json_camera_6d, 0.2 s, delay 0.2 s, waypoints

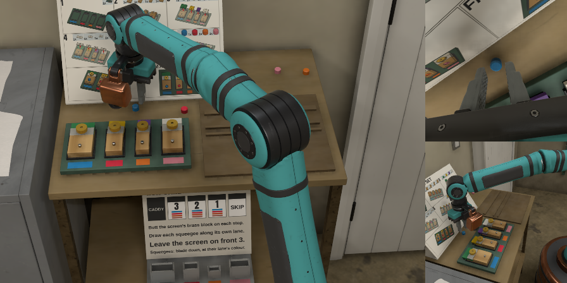R -200 -114 1823, 1 72 69, 95 22 -23, 26. Camera 1211, -1 -73 -69
{"arm": {"position": [-0.200, -0.114, 1.823], "rotation": [0.318, -0.656, 0.684, 0.948, 0.216, -0.234], "gripper": 0.026}}

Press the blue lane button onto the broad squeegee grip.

{"arm": {"position": [-0.200, -0.108, 1.829], "rotation": [0.324, -0.655, 0.682, 0.946, 0.220, -0.237], "gripper": 0.026}}
